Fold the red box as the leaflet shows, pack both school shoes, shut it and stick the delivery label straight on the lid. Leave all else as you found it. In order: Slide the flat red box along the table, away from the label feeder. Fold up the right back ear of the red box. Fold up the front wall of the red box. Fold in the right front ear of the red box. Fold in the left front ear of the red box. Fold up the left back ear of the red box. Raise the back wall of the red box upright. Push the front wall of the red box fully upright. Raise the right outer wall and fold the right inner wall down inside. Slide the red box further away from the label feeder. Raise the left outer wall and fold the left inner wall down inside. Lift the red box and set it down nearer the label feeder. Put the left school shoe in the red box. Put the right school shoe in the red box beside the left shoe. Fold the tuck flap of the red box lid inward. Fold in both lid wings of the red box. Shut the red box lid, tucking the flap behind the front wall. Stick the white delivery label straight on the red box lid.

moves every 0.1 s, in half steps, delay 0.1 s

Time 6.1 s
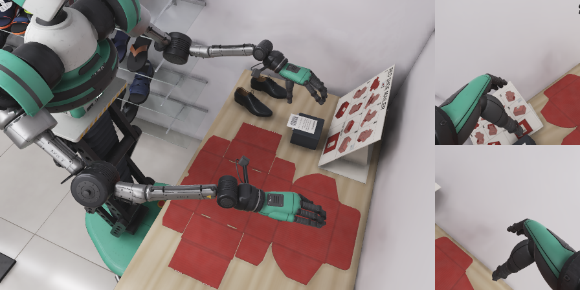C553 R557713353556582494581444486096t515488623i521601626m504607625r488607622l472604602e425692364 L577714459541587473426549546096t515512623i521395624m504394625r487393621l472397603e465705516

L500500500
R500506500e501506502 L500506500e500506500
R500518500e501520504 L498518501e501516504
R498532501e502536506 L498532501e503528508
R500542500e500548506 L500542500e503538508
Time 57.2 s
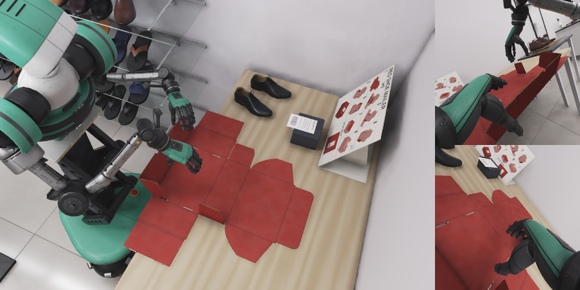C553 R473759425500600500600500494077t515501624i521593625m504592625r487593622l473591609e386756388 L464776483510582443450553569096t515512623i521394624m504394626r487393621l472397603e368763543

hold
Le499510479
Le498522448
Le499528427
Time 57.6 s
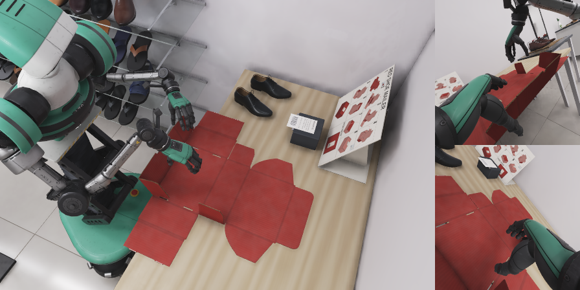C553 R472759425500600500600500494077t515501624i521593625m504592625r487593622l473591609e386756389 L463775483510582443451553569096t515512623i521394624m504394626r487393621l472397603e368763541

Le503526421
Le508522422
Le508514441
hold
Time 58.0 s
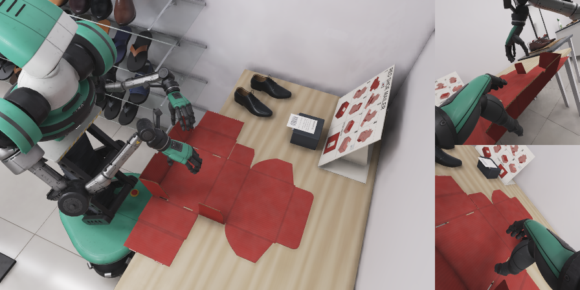C553 R472759425500600500600500494077t515501624i521593625m504592625r487593622l473591609e386756389 L463775483510582443451554568096t515512623i521394624m504394626r487393621l472397603e368769526

hold
hold
R496506501 L501500502t500497501r500501500l500501501
R484540503t500495500i500505500m500506500r500506500l499507497e478504472 L503504516t500491501i500506501m500506499r500506500l500505503e501498523
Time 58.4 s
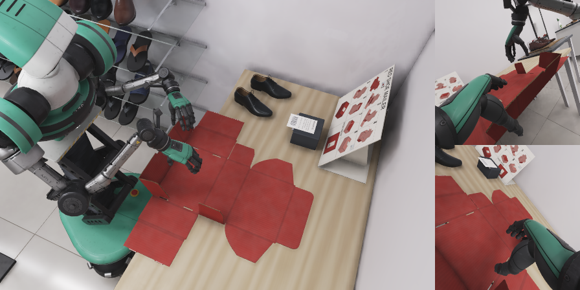C553 R472759425500600500600500494077t515501624i521593625m504592625r487593622l473591609e386756389 L464775483510582443451553569096t515512623i521394624m504394626r487393621l472397603e369769523

R471582508t500489499i500510500m500511500r501509500l500509496e456512456 L505506528500502500500t500487501i500511501m500511500r500512500l500509504e501494542
R467610509500502500500t500488499m500513500r501512500l499513494e441522467 L501506523t500494500i500507501m500512500r500512500e501494535
R472614511i500505500e441528488 Lt500495500i500505500m500506500r500505500l500501501
R484598508i500504499 Li500501500m501500500r500503500l500501501
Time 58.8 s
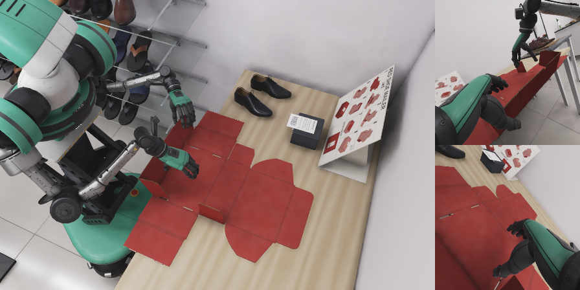C553 R468772426500600500600500493096t515491624i521602625m504603625r488602622l473598606e379758383 L464776487509582443451553569082t515501624i521404625m504404625r487404622l472405607e370768528

R492576503 Lt500492501i500504500m501500500
R498554501 Lt500499500i500501500m500502500
R498542501 Lt500497500i500501500m499502500
R498530501 Lt500503500i500501500m499502500
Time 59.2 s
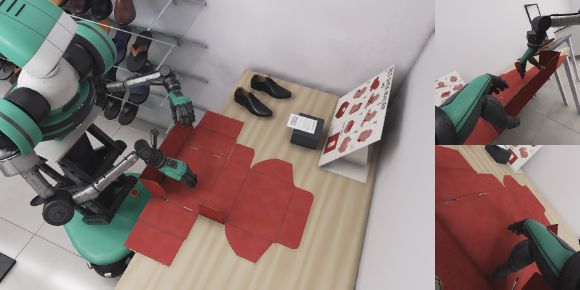C553 R466789427500600500600500493096t515488623i521606624m504606625r488606622l472604602e372762383 L464777487509582443451553569075t515496625i521407626m505406625r487407622l472406608e369768528

R500526500 Lt500502500m500501500
R499524498
R499528498 L507498502
R499528498m501501502 L527492506e525498536
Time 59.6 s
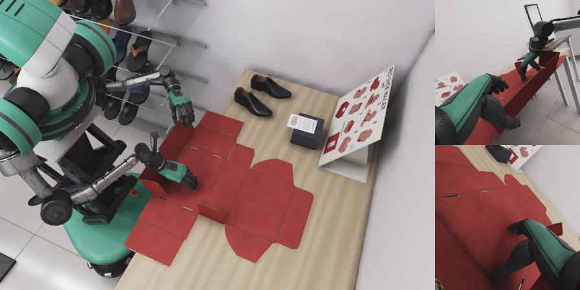C553 R466793427503600500600497493096t515488623i521606624m503606624r488606622l472604602e370763383 L464776487509582443451554569076t515498625i521408626m504408625r487407622l472406608e369768528

L549484509e545492567
L562480503e561490568
L565476491e565496537
L561476475
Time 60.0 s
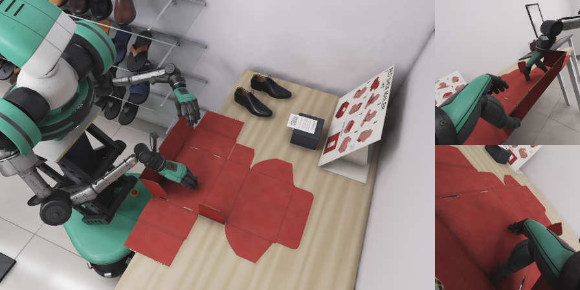C553 R467793427504600499600496492096t515487623i521606624m503605624r488606622l472604602e370763383 L471774488509582443451553569076t515498625i521408626m504408625r487407622l472406608e377767538

Rt501502501m502503502 L558480464
L552482453t499500500
L543484446t499499500
R497528499t501502501m502504502 L527484436t499498500
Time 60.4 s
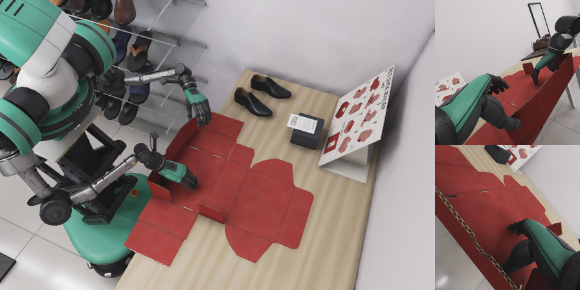C553 R467793427504600499600496492096t515487623i521606624m504605625r488606622l472604602e370763383 L482769482509582443451553569078t515501624i521408626m504408625r487407622l472406608e390768539

L508484430t500496500
Rm502505501 L487486435t501495500
Rt502503501 L470490447
L458494457t503495501
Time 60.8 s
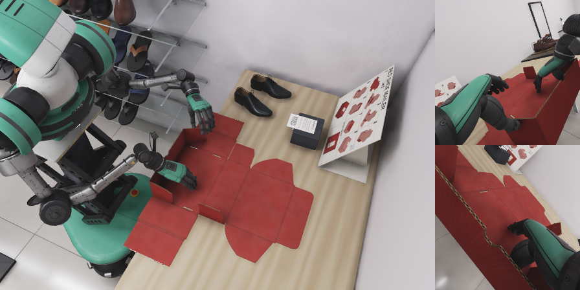C553 R466792427505600499600495492096t515487623i521606624m504605626r488606622l472604602e369763383 L484766469509582443451553569079t513501624i521408626m504408625r487407622l472406608e395769535

Rm502505500 L451500461t503495501
Rm502505500 L446508465
Rm502505500 L446516470t504496501e445496506
L446522478e448488521
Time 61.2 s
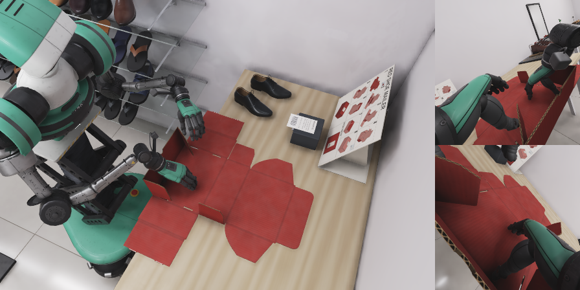C553 R466793427504600499600496492096t515487623i521606624m504606625r488606622l472604602e370763383 L473765461510582443451554569075t513497624i521408626m504408625r487407622l472406608e387769534

Rm502505501 L451524487t503499500e451486523
Rm502506501 L460526492t502501500
L473522494
Rm502506500 L486516496t502503500
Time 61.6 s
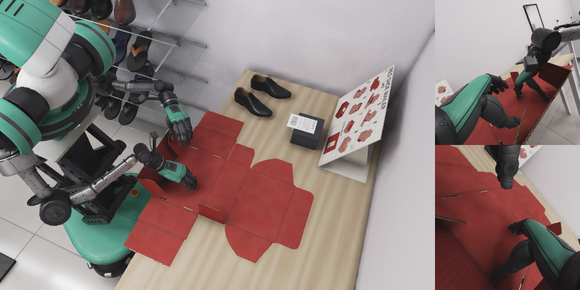C553 R466793427504600499600496492096t515488623i521606624m504606626r488606622l472604602e370763383 L463770458510582443452554569072t516495625i521408626m504408625r487407622l472406608e376767537

hold
Lt501503499
Lt500503499
hold
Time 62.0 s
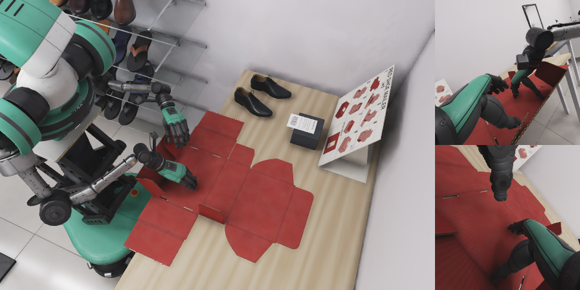C553 R466793427504600499600496492096t515488623i521606624m504606625r488606622l472604602e370763383 L460771458509582443452554569074t517497624i521408626m504408625r487407622l472406608e374766538

Lt499503500
Rm502506500
hold
hold
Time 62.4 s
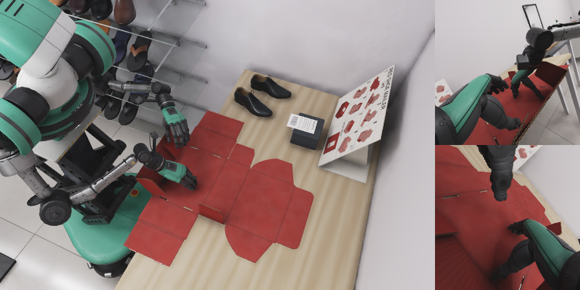C553 R466793427504600499600496492096t515488623i521606624m504606625r488606622l472604602e370763383 L460771458509582443451554569076t516499624i521408626m504408625r487407622l472406608e374767538

Rt501503500m501507500 Lt499502500
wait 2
Rt502504501
Rt502505501 L511500501
Rt501502501i500499500m501503500 L535484503t500501500
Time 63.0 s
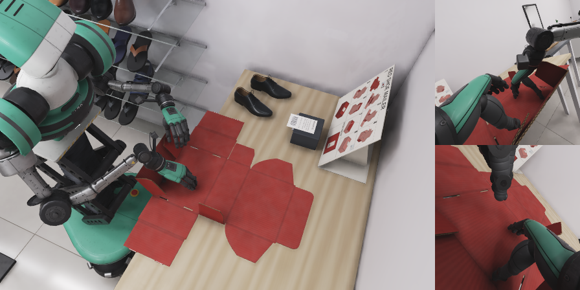C553 R466793427504600499600496492096t515488622i521606624m504607625r488606622l472604602e370763383 L460771458509582443451554569077t515499624i521408626m504408625r487407622l472406608e374767538

Rt500504501i499497501m500499500 L562470509
Rt500509503i499496501m500497500 L583468521
Rt500514504i500494502m500496501 L588478536t500499500
Rt501512504i500497501m501498502 L585492554
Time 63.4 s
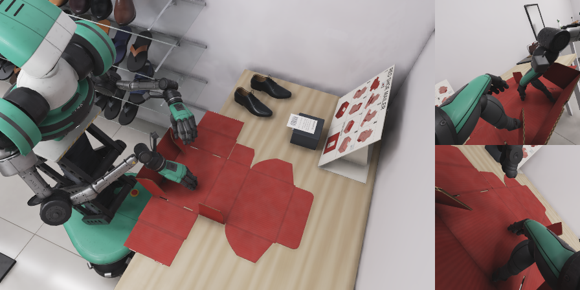C553 R466793427503600499600497492096t515487622i521603625m503606624r488606622l472604602e370763383 L470766460509582443451554569078t515500624i521408626m504408625r487407622l472406608e384768538

Rt501508502i500499500 L576502565
Rt501506502i500501500m501499502 L550506549e530496507
Rt501504501 Le510500499
Rt501503501i500503499m501500501
